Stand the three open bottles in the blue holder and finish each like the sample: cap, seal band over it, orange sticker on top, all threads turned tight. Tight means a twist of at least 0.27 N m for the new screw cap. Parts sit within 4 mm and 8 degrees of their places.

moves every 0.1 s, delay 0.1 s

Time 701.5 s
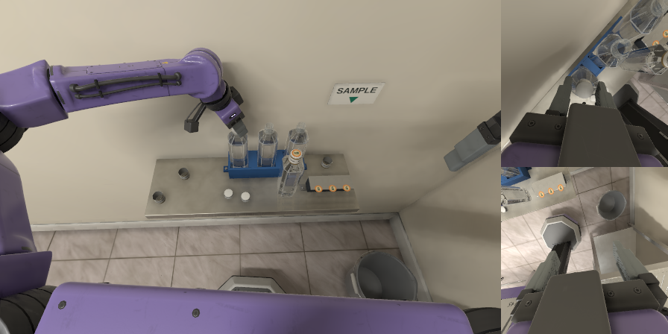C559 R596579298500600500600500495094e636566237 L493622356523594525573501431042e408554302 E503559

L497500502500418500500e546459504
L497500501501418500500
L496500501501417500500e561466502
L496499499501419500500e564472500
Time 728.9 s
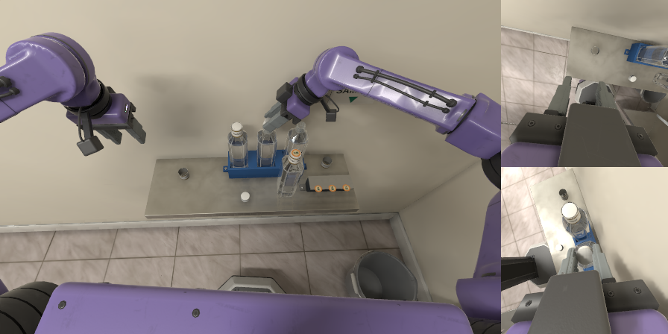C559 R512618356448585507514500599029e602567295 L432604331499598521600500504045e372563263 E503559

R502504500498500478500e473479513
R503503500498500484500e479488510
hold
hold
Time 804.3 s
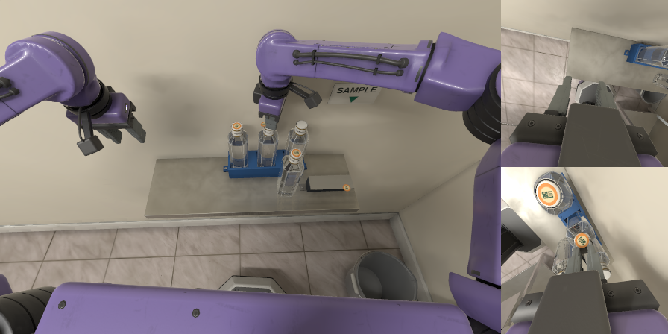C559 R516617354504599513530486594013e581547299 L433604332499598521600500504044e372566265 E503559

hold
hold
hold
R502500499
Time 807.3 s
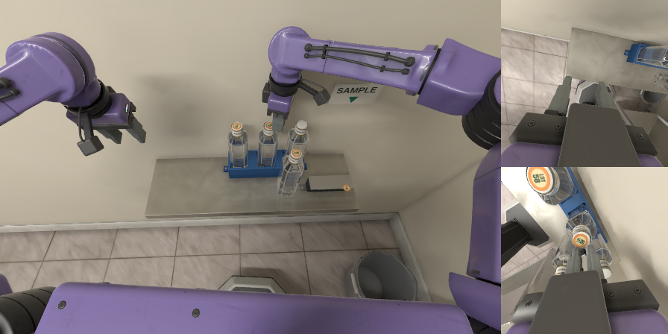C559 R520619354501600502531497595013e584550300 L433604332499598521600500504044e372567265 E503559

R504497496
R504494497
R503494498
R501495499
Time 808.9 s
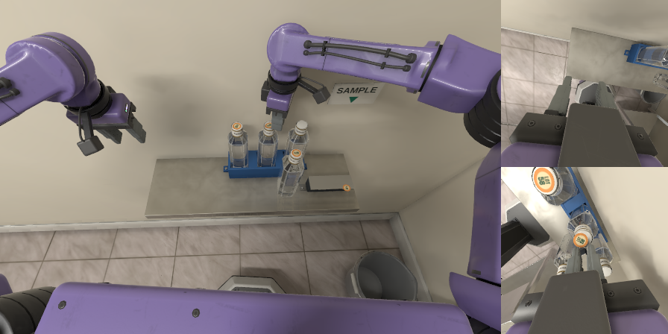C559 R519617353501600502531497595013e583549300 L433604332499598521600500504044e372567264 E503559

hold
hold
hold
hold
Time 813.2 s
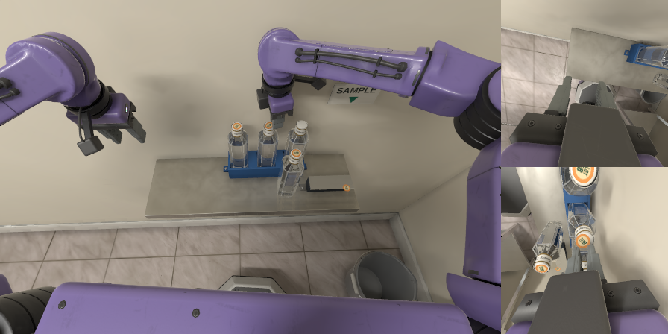C559 R519617355510599512474491596013e582551301 L433604332499598521600500504044e372567264 E503559

R498499502501479489500
R499499502502481489500
R499499502502484490500
R499499502502488492500e492501502
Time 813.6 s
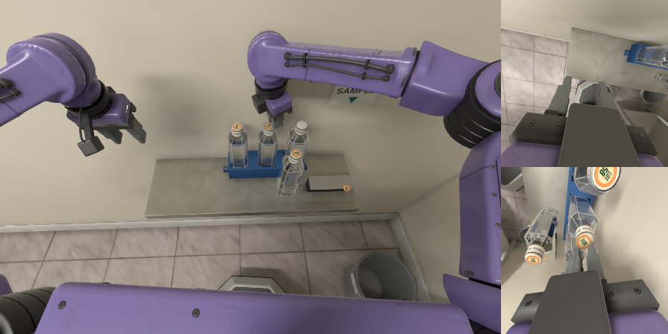C559 R518617356517597516455493589013e579551301 L433604332499598521600500504044e372567264 E503559

R499499501501491494500
R499500500501494496500
R500500500
hold
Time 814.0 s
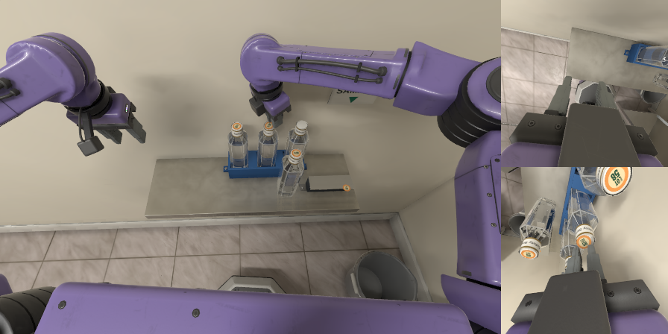C559 R518617356522596519446495584013e577551302 L433604332499598521600500504044e372567264 E503559

hold
hold
hold
R500500501499501499500
R500500501499501499497
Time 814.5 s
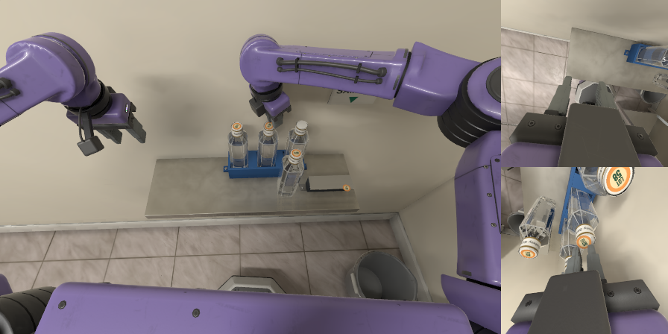C559 R518617356522596520446495584013e577551302 L433604332499598521600500504044e372567264 E503559

R501501502498501498500
R502501502498501498500
R502501502498501498500
R501501502498501499500
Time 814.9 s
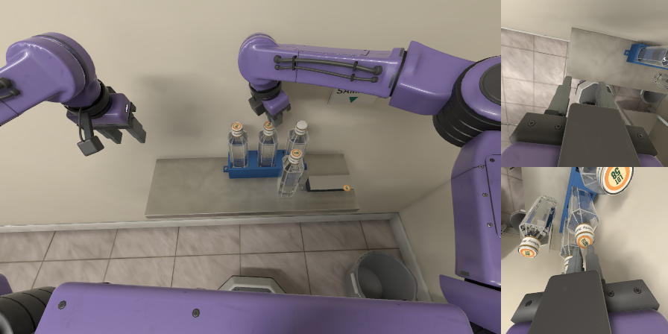C559 R518617357524595517447498585010e575551302 L433604332499598521600500504044e372567264 E503559

R501501501498501499500
hold
hold
hold
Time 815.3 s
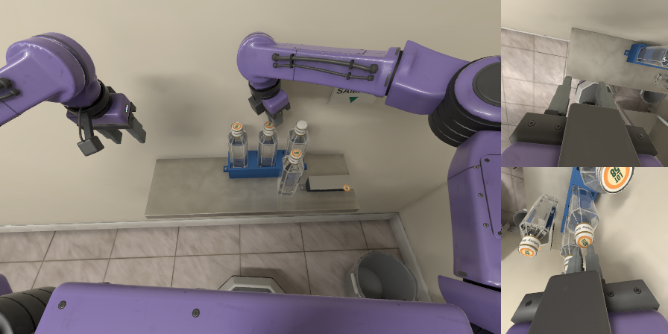C559 R519617357525596516447500585010e574551303 L433604332499598521600500504044e372567264 E503559

hold
hold
R500501500
R501502499500499500500
R501503499
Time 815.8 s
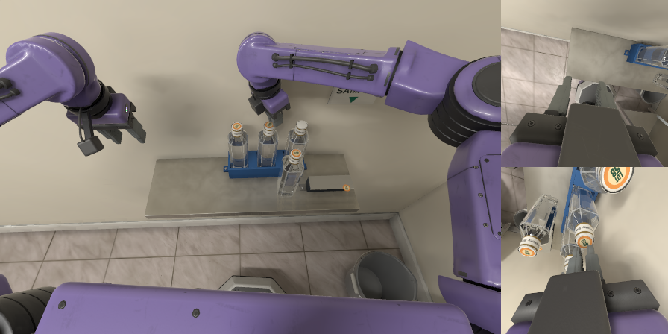C559 R519618357525596516447500585010e574551303 L433604332499598521600500504044e372567264 E503559

R501503499
R500503500
R500503500
hold
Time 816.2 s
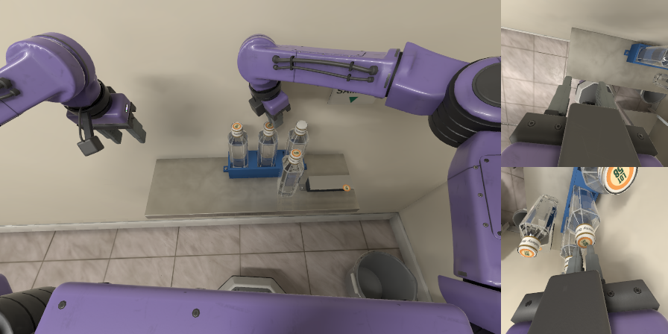C559 R519618357525596516447500585010e574552303 L433604332499598521600500504044e372567265 E503559

R500503500500500500508
hold
R500502500
R500501500
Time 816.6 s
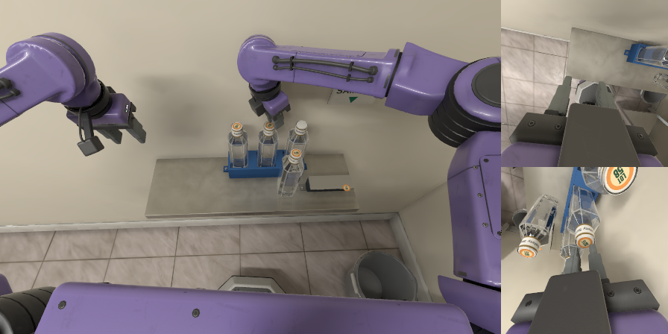C559 R519618357525595516447500585018e574552303 L433604332499598521600500504044e372567265 E503559

R500499500
R500497500
R500495500
hold
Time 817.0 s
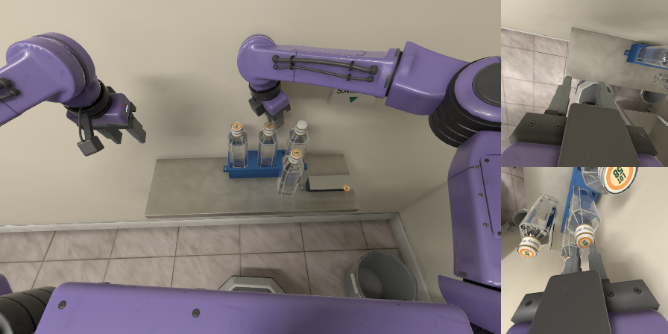C559 R519618357525596516447500585018e574551302 L433604332499598521600500504044e372567264 E503559

hold
hold
hold
hold
R500499500500504502503
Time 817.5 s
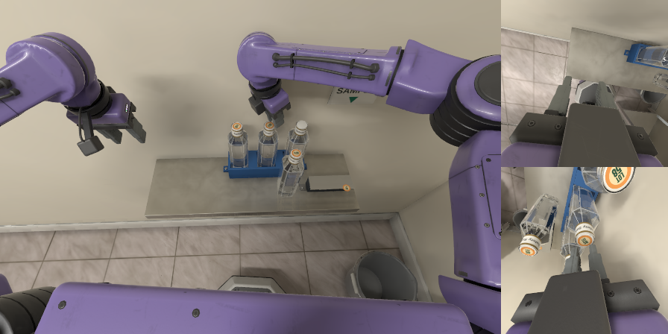C559 R519617357525596516447500585018e574551302 L433604332499598521600500504044e372567264 E503559

R499499499499508504500
R498499498499514507500e503501500
R497499497498518508500
R496499497498522510500
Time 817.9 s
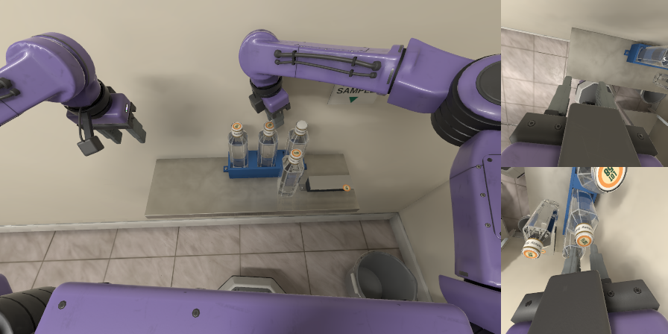C559 R518617356521597512457498590021e575551302 L433604332499598521600500504044e372567265 E503559

R495499496498524510500
R495499496499525510500
R495499496499526510500e506498498
R495500495499526510500e507500499
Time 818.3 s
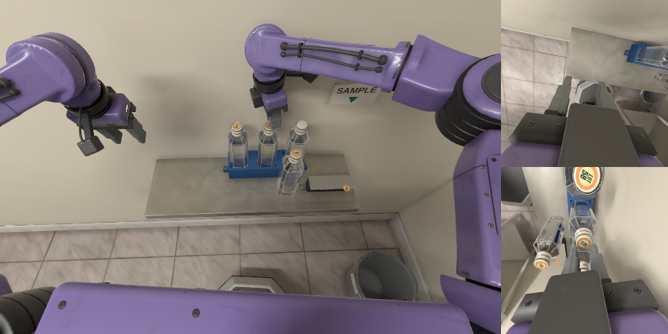C559 R517616355514599507478497598021e575550302 L433604332499598521600500504044e372567264 E503559

R495501495498526509500e507500498
R494502495498526508500e506500498
R494502495498525507500
R494502496499523507500
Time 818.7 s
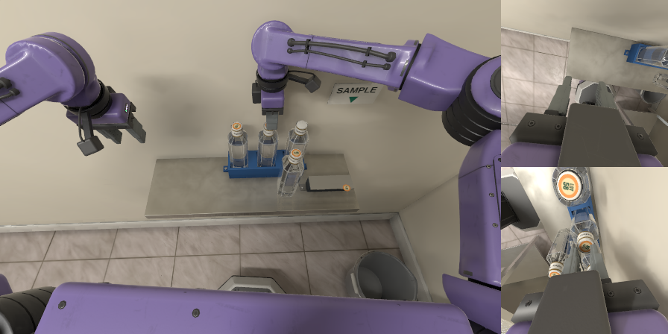C559 R515617354506600502506497600021e577550301 L433604332499598521600500504044e372567264 E503559

R495502496499520505500
R496503497499515504500
R497505497499511503500
R499508499
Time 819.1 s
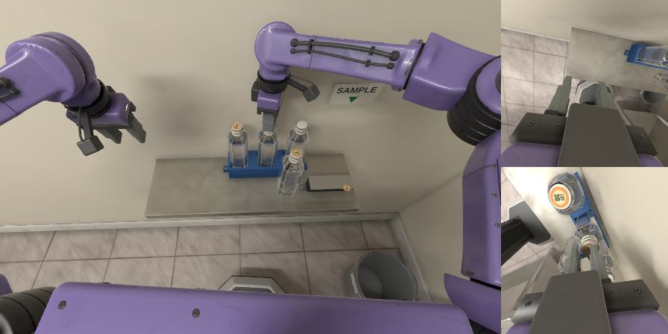C559 R514617353501600500527499596021e578549301 L433604332499598521600500504044e372567265 E503559

R500510499
R500508500
hold
hold
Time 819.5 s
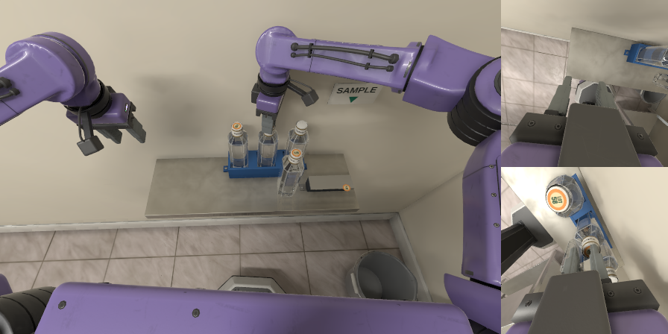C559 R513619353500600501531499595021e578549302 L433604332499598521600500504044e372567265 E503559

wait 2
R500503500
R501498500
R502486499
R506474496e508489494
R519466488e522484488
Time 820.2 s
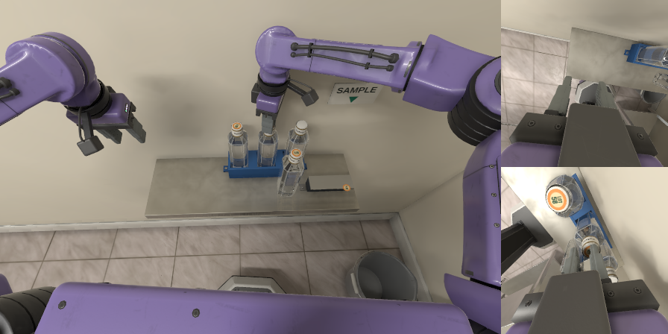C559 R514618352500600500531500595021e579548300 L433604332499598521600500504044e372566264 E503559

R534469479500501500495e537483482
R545483474502504499500e547485476
R550497472504508498500e550489473
R548508475508516497500e546491472
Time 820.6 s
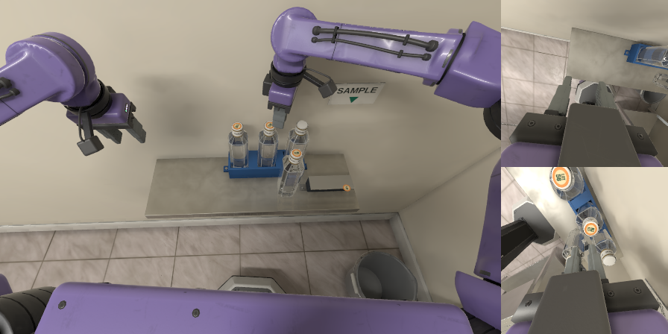C559 R523609347500600502533499594016e591543294 L433604332499598521600500503044e372567265 E503559

R543513478512523495500e537489473
R539516481515528493500e528487475
R538518482517529491500
R540521481518529489500
